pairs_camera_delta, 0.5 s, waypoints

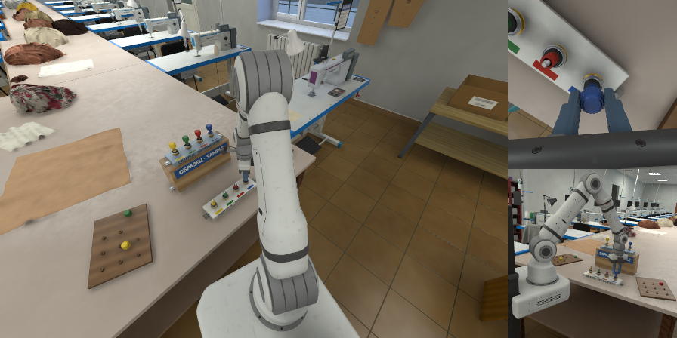R -37 30 868, 0 69 72, 1 -72 69, 26. Base. Camera 730, 0 -69 -73

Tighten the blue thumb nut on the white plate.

position x=+0 y=-1 z=+1 rotation rx=+0.2 ry=+44.3 rz=+46.2 grip=-10 | base forward=+0 left=+0 turn_left=+0.0
